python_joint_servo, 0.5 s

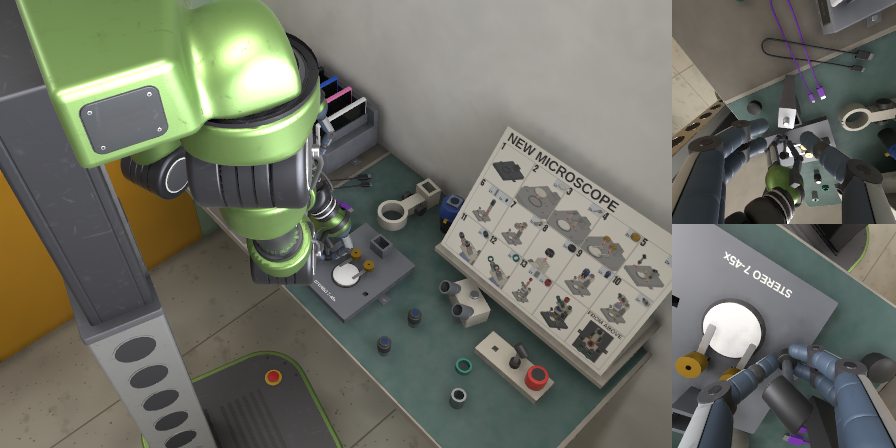R joints -62 14 54 -37 -81 -66, 328 120 764, -4 2 -100, -74 67 4, 12, tips 0 -14 144, 12 14 146, -12 16 146. L joints 31 -16 113 36 -79 138, 366 293 920, -11 -24 -96, 96 -27 -4, 34, tips 0 26 146, 12 -25 147, -12 -26 147. Torso joints 764. Base. Camera -59 -692 1991, 28 56 -78, 89 -45 0
right.servo_j([-1.083, 0.251, 0.938, -0.640, -1.419, -1.155])
right.gripper.move(0.012)
right.move_thumb(0.000, -0.014, 0.144)
right.move_index(0.012, 0.014, 0.146)
right.move_middle(-0.012, 0.016, 0.146)
left.servo_j([0.539, -0.272, 1.966, 0.634, -1.387, 2.410])
left.gripper.move(0.034)
left.move_thumb(0.000, 0.026, 0.146)
left.move_index(0.012, -0.025, 0.147)
left.move_middle(-0.012, -0.026, 0.147)
torso.move(0.764)
base.move(0.000, 0.000, 0.000)

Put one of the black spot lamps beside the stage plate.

right.servo_j([-1.084, 0.208, 1.084, -0.635, -1.505, -1.216])
right.gripper.move(0.027)
right.move_thumb(0.000, -0.022, 0.145)
right.move_index(0.012, 0.022, 0.146)
right.move_middle(-0.012, 0.023, 0.146)
left.servo_j([0.539, -0.273, 1.966, 0.634, -1.387, 2.410])
left.gripper.move(0.035)
